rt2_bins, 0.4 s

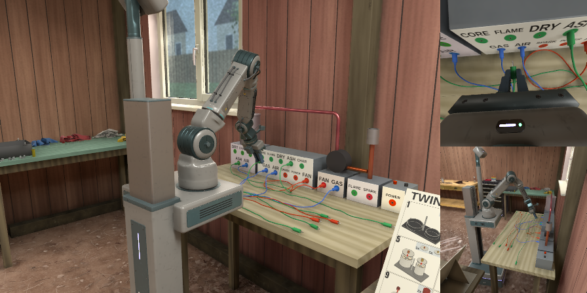R 600 117 112, 49 -7 -87, -12 -99 1, 12. Base. Camera -765 -890 522, 71 67 -19, 68 -73 -2

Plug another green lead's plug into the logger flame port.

0 128 128 128 128 128 128 237 128 128 128
